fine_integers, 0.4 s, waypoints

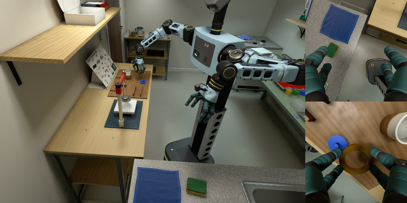R 358 -545 109, 1 0 -100, 43 -90 0, 47, tips 19 -31 130, 19 33 131, -19 34 131, -19 -33 131. L 402 394 373, 42 -4 -91, -9 -100 0, 99, tips 19 58 131, 19 -57 131, -19 -58 131, -19 58 131. Base. Camera 833 873 886, -32 -73 -60, -92 38 4
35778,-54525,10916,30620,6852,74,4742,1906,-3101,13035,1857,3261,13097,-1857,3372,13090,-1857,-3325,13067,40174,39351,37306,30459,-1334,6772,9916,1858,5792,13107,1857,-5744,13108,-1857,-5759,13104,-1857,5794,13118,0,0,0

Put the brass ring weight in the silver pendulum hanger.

35611,-54758,10842,30623,6844,79,3196,1844,-1748,12729,1957,751,12390,-1757,885,12400,-1757,-834,12371,40018,39013,37442,30456,-1358,6783,9985,1858,5774,13142,1857,-5776,13100,-1857,-5776,13100,-1857,5845,13142,-1303,2888,799
